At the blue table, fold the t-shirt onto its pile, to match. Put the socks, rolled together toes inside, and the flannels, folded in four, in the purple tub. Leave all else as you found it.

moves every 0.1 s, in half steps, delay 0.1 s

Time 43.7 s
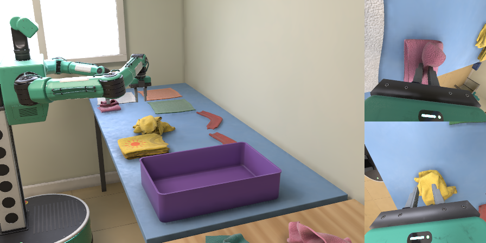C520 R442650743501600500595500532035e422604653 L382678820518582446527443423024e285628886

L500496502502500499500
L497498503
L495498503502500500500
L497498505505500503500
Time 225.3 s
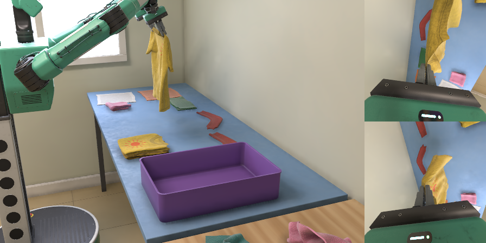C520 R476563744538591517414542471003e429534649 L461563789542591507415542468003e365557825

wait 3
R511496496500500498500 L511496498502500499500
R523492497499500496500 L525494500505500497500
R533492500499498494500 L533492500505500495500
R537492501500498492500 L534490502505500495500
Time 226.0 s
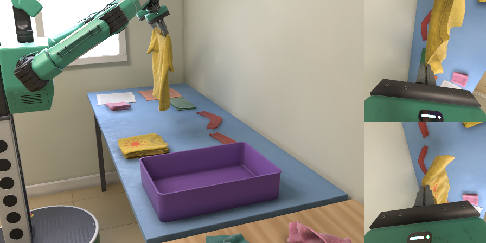C520 R481562745540590517415544470003e429535650 L465562790544590509416544470003e368557823

R539492501500498492500 L539490501505498495500
R540492503500498492500 L542492504506498493500
R544492504500498492500e497508528 L545494502506500493500
R546494505500498490500e499508531 L544496506508498494500
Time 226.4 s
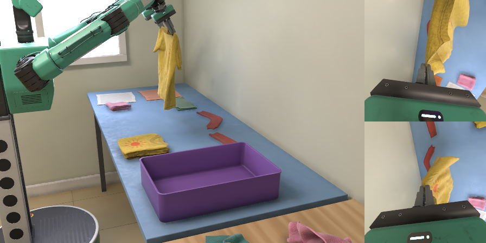C520 R491561746545588518418548469003e429536655 L475561791547587512417548471003e373555818

R544494506500498490500e499512531 L544496506508498494500
R542498506500498490500 L544496506508500494500
R541498508500500490500 L543498510506500491500
R538502511500500492500 L538502511506498493500
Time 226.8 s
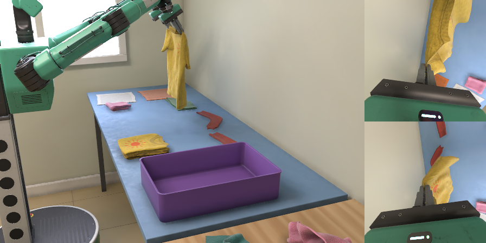C520 R501560748551584518422554468003e428538660 L485560793551584517420554473003e377555812

R534510512500498492500 L534510512503498495500
R531518509 L531518507501500494500
R529524507501500494500 L529524509501500494500
R523528508501498494500 L525524508503500495500
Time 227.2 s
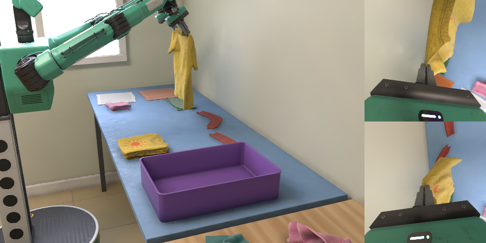C520 R508564751554582519424557467003e429542666 L493564796554582519422557473003e381557809

R519524505 L519524505
R514518501501500496500 L514518503501500496500
R506510499 L506508499
hold
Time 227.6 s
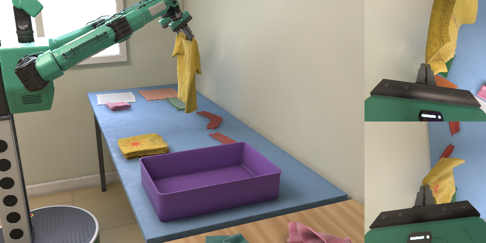C520 R512569752556581519426559467003e430546667 L497569797556581519424559474003e382560809

L497498497
hold
hold
hold
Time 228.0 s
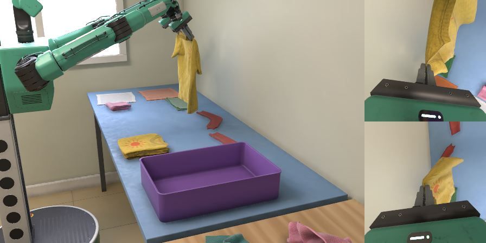C520 R512569752556581519426559467003e430546667 L497569797556581519424559474003e382560809

hold
hold
hold
hold
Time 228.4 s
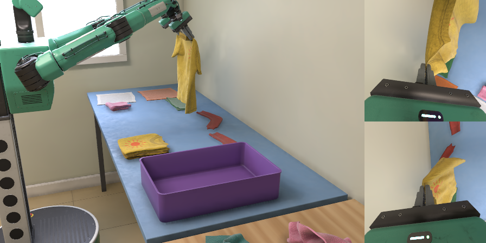C520 R512569752556581519426559467003e430546667 L497569797556581519424559474003e382560809

hold
hold
hold
hold
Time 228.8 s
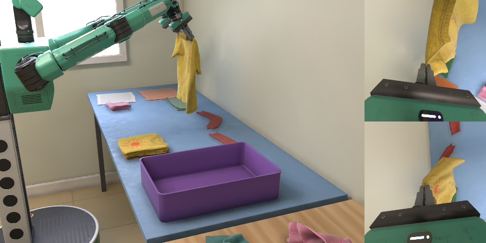C520 R512569752556581519426559467003e430546667 L497569797556581519424559474003e382560809

hold
hold
hold
hold
hold
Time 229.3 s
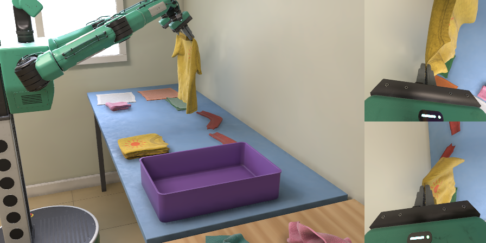C520 R512569752556581519426559467003e430546667 L497569797556581519424559474003e382560809

R489506493500498500500 L489504495e497496503
R481514491498498501500 L480514491500500502500e493504511
R476518488498498501500e506500485 L476518490
R474520490498498501500e506498483 L476520490500500502500
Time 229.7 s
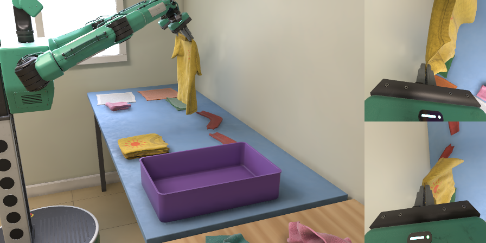C520 R510571752555581519426558466003e431545663 L494571796555581519423558474003e380561812

R474520488498498501500 L473520492499500504500
R472524489498498501500 L472522489
R470526487497498503500 L470524489500500502500
R468528488497496503500 L468526488499500504500
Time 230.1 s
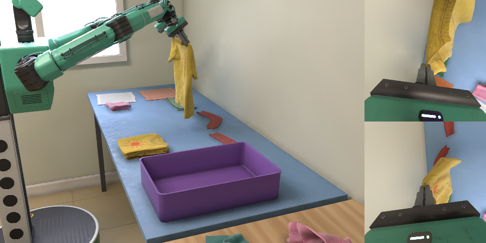C520 R504577750554582518426557464003e433545657 L489577794554582519422557473003e376564817

R468528486 L468528488
R466530486498498501500 L466530486499500504500
R466530486497496503500 L464530485499500504500
R464532485497496503500e504502482 L462530487499500504500
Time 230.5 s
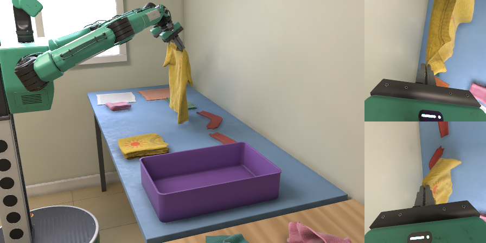C520 R498584747552584518426554461003e434545651 L482583792552584518421555473003e373567822

R463532485497498503500e504502482 L462532487499500504500
R461534484495498503500e506508483 L463534485499500504500
R461536484e506510483 L461536484
R461538484498496501500e506510483 L458538486500500502500
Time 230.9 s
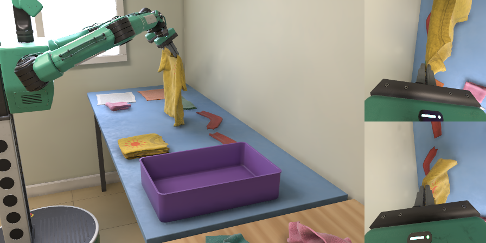C520 R490591744550585517425552458003e435545646 L474591789550585517420553472003e369571826

R459538484498496501500e507510481 L458538486499500504500
R457538481498498501500e506510483 L457538483
R457540483497498503500e505510487 L457540481499500504500
R457542483497498503500 L457542483
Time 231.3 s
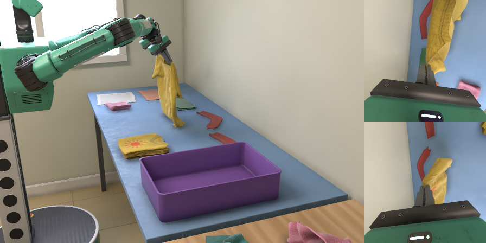C520 R481600741548586517426550456003e436547641 L465600786548586517419551472003e364576831

R457542483498498501500 L455542483500500502500
R455542483498496501500 L454544485499500504500
R453542481 L455542483e482516514
R453544481497498503500 L455542483500500502500e483512512
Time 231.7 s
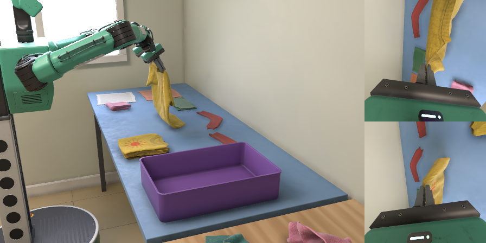C520 R471610738547587517426549453003e437549637 L456610783546587516418549471003e360580835

R455544483497498503500 L453542483499500504500
R455546483498498501500e503510497 L453544483
R455544483498496501500 L455544483
R453544481 L453546483
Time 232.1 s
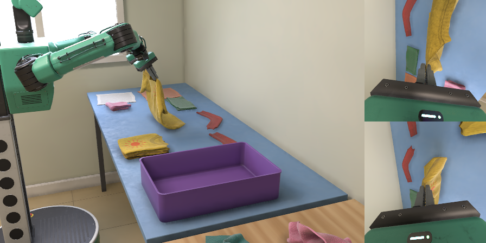C520 R461620735545588516426547451003e438551636 L446620780545588516417548471003e355584837

R453544481498498500500 L453544483
R453546483498496500500 L453544483
R455546483498496500500 L455544483
R455544483499498498500 L455544483500500498500
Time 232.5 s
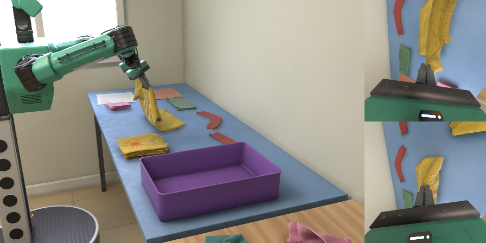C520 R451630731544588516427546449003e439554635 L436630776545588516417548471003e351589840

R455544483499498498500e517556498 L455544483
R455544483499496498500e526606486 L454544485
R457546481e525628483 L459542484
R459544482499498498500e515620489 L459542482502500500500
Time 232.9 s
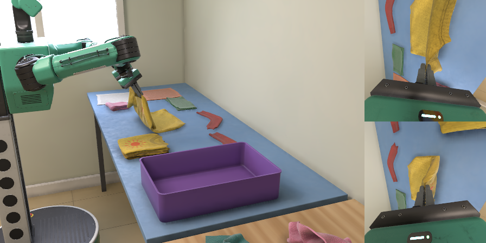C520 R442640728546588516429547447003e444573633 L426640773546587516417548471003e348594841

R457542483499498498500e506610493 L457542483502500499500e491520502
R457542483499496498500e502598492 L456542485
R461540484e495590497 L460538486500500498500
R461542484499498498500e492584498 L460542486
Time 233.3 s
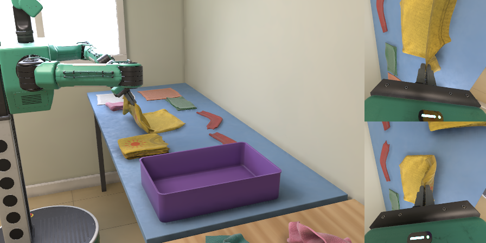C520 R433650724546587517431547445003e444595632 L417650770547587516418549472003e345599842

R462538487499498498500e490574500 L463536485
R462538487499496498500e488568499 L463538485500500498500
R464536485499496498500e486562497 L464536487
R466536486499496496500e486556499 L466534488500500498500
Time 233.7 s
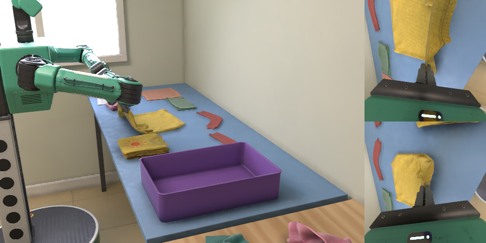C520 R425658722547586517433548443003e442610632 L409659767548586516418550472003e343604842

R466534488e486550499 L468534488502500499500
R468534488499498498500e486546499 L468534488502500499500
R470532489499496498500e486542499 L470530489500500498500
R470530489499496498500e486540499 L470528489500500498500
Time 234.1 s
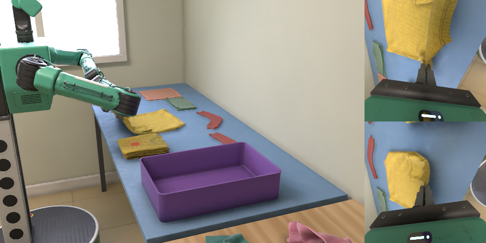C520 R418666719549586517435549442003e438620631 L402666765549586517419552472003e342609841

R472528489499498498500e486536499 L472528489
R474526490499498496500e486534499 L474526490500500498500
R476524490e486532497 L478524491
R478524491500498498500e488526497 L477522492502500499500
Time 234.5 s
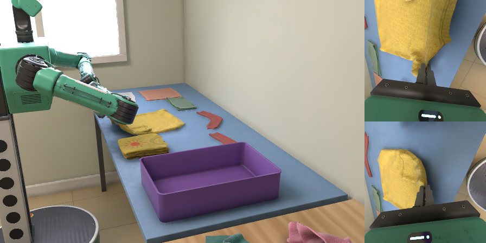C520 R412673717550585518437550440003e435628631 L396673763550585517420553472003e340614841

R480522491499498498500e490522498 L477522492502500499500
R481518491499498498500e490520498 L481518491500500498500
R489510493 L489510493
R495502497
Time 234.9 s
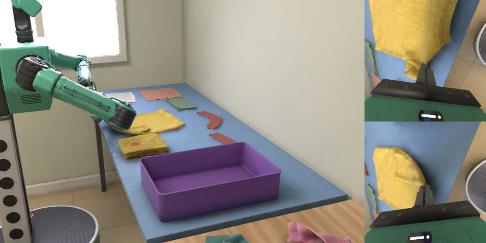C520 R408677716551584518439550439003e433632631 L392677762551584518420554473003e339617840

hold
hold
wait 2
R500500500
hold
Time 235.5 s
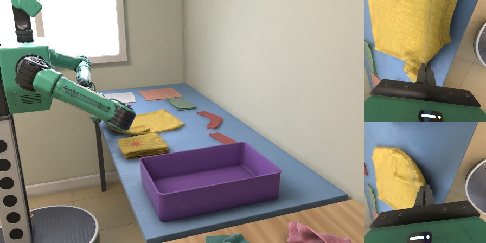C520 R408677716551584518439550439003e433633632 L392677761551584518420554473003e339617840

hold
hold
R498498500500500500510e497508495 L498498500500500498507
R498498500500500502516e492516492 L499498498500500498516
Re490518491 L497498497
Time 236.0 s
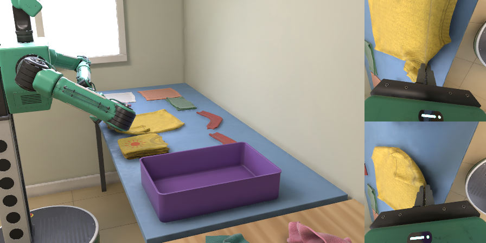C520 R408678716551584518439550439003e432634631 L392677762552584518421555473015e339617840

R499498498500500502523e490518491 L497498497500500500507
R497496497500498502500e490518491
R495496497497498503500e492516492 L495498497499500504500
R489494495496496507500 L489494495498500508500
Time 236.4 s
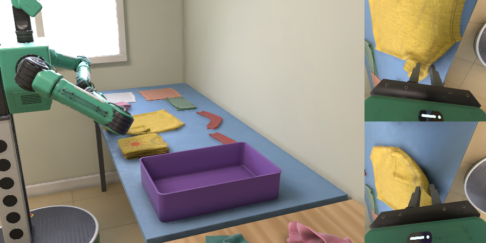C520 R408677716549585517438548438026e430638629 L392677761551584518421554472026e339617840

R483492494496496509500 L483492492498500510500
R480490491493496511500 L480490491495500511500
R478488491493494511500 L478488491495500513500
R481486493493494511500 L481486493497500514500
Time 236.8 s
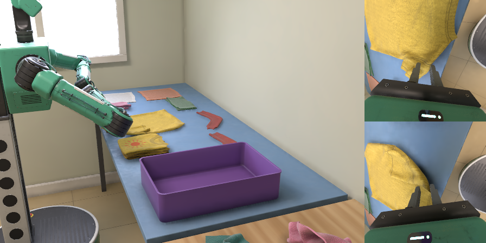C520 R404676715542589515437541434026e430638630 L388676760544588515417547471026e339615840

R485484492493494513500 L485486494497500514500
R489482493493492513500 L489482495495500513500
R493478494491488512500 L491478494495500513500
R493474494491488512500e514478503 L493474494495500513500
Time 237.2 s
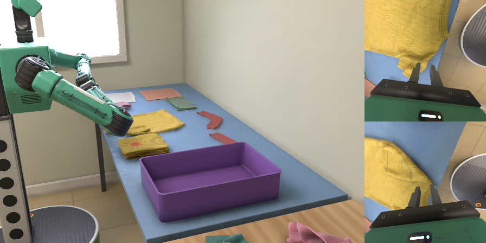C520 R401672714533594512438531428026e431637630 L386672759535593512412537470026e340612841

R495470495491488512500e514476501 L495470497495500513500
R498466493491488512500e515476499 L495466497497500514500
R498466493493488511500 L497464495497500512500
R498478493496492507500 L499476496498500508500
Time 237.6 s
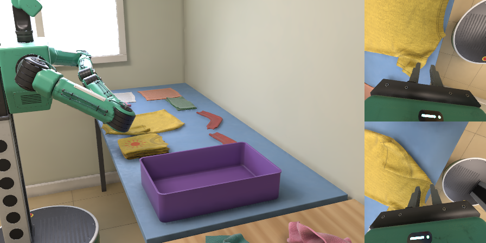C520 R401666713523597508442521421026e434632631 L385666759526596509409527469026e342608842

hold
hold
R498498500
hold
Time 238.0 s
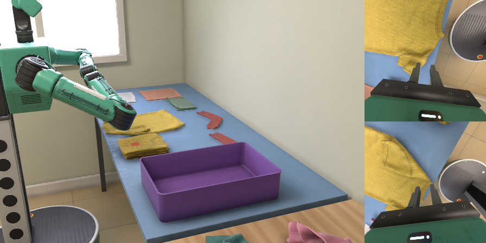C520 R401664712521597508444518419026e434631631 L385664758523597508408525468026e342607842

hold
L498500500
L500502500
hold
hold
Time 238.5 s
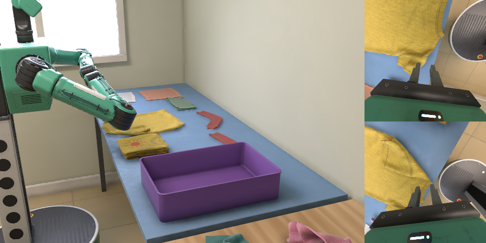C520 R401664712521597508444519419026e434631631 L385664759523597508408525468026e342607842

hold
R520492486498496500500 L507494496500498502500
R540486472498490501500 L518492492497498503500
R552482465497488503500 L527492490497498503500
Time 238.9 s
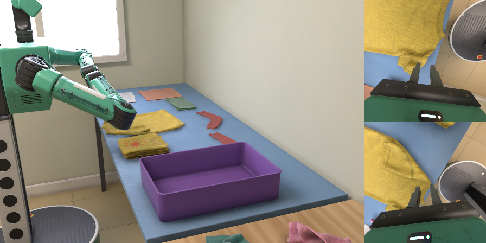C520 R405662710520598507447517417026e435629626 L387664758522597508408523467026e344607841

R556482462497486503500 L529492489499498504500
R561480461497484503500 L531492489499498504500
R566480458497482503500 L534492488497498503500
R572478458495482503500e501454434 L536492486497498505500
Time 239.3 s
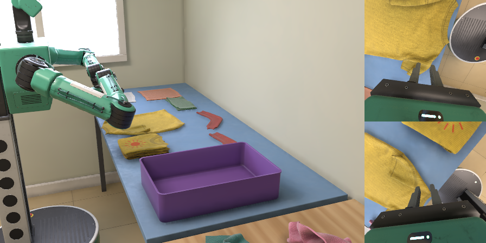C520 R418659702517598507456514411026e435622611 L394662756519598506408520466026e349606839

R576478459495480503500 L539494485499498506500
R579480463495480503500 L541494483499498506500
R580484468495478503500 L542496481497496505500e536494480
R582484476495476505500 L543496482497496505500
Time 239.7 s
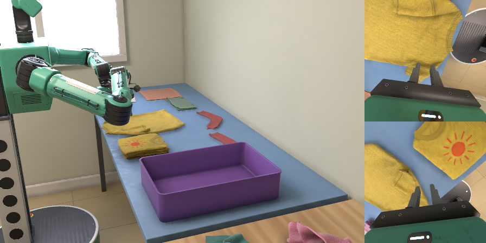C520 R436655694513599506471509405026e435613600 L403662752514599505408515463026e357605834

R580486484495476505500 L544496480496496507500
R577490496493476502500 L546498478496498507500
R574494508493476502500 L546500478497498505500
R572498517495476503500 L545500476497498503500
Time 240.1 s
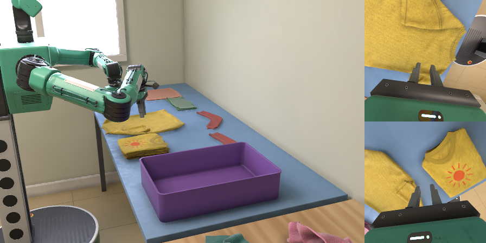C520 R453653692509600503488504401026e436610600 L414661748508600503408509461026e365606829

R571498521497476503500 L545502476497498503500
R568500525497474503500 L543506473499498504500
R568502527498476501503e516486545 L543510473499498504503
R566506526500476502500 L541514473
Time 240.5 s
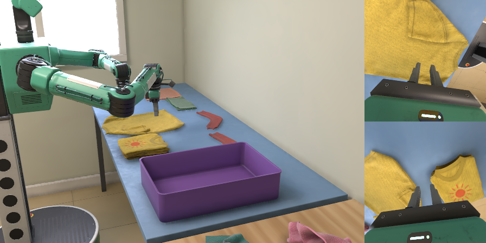C520 R470653698505600502507502400029e439607609 L424663742505600502409505460029e373607821

R562506525500478502500 L540516472498498501500
R560508525498478501500 L538518472497498503500
R558508524498480501500 L537518474
R554510525500480502500 L535520475500498502500
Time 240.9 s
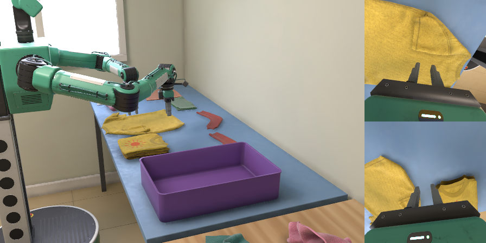C520 R484655703502600501523501403029e442606620 L433667736502600500409502459029e379610813

R550512524500482500500 L530520476500498502500
R546512521498484500500 L528518478
R542510520498484500500 L526516479500500502500
R536510521500486500500 L521514480
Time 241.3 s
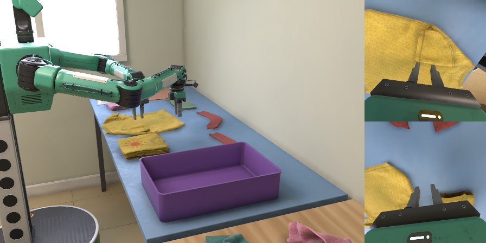C520 R495658708501600500536500407029e443606631 L440672731500600500409500458029e384612806

R529510517500490500500 L518512484
R516504510498494500500 L511508490498498500500
hold
L496496501500500500500
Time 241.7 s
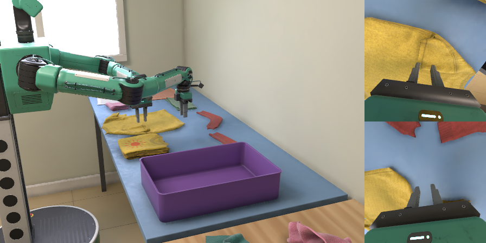C520 R499660710500600500541500409029e443605637 L443674729500600499410499457029e385613803

L498496501
hold
hold
hold
R496498501 L498498501
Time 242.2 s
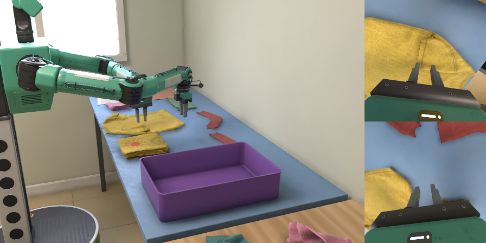C520 R499660710500600500541499409029e443605636 L443674729500600500410500457029e386613803

hold
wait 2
L497508503e500498500
L499518506
L500524510
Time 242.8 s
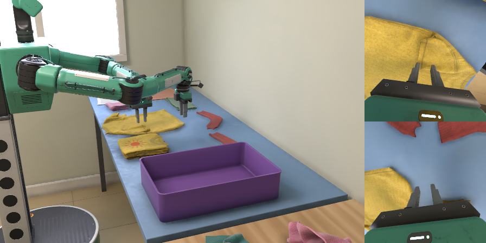C520 R499660710500600500541500409029e443605636 L443676730500600500410500457029e385613803

L500528510
L500526510
L498520508
L499510504
